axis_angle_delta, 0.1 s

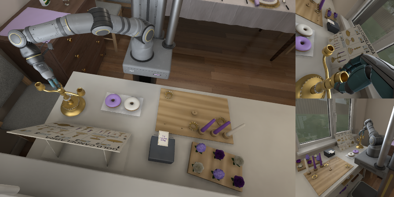R 413 -356 1003, 0 0 -100, 72 70 0, 26, tips 13 20 105, 18 58 105, 3 59 105. Base. Camera 775 109 1597, -52 -3 -86, -15 99 5

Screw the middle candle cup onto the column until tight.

position: 0.0 0.0 0.0; rotation: 0.00 0.00 -1.00 6.1; gripper: 2.3; thumb: -0.1 0.1 -0.1; index: 0.0 -0.4 0.0; middle: 0.0 -0.4 0.0
base: 0.0 0.0 0.0
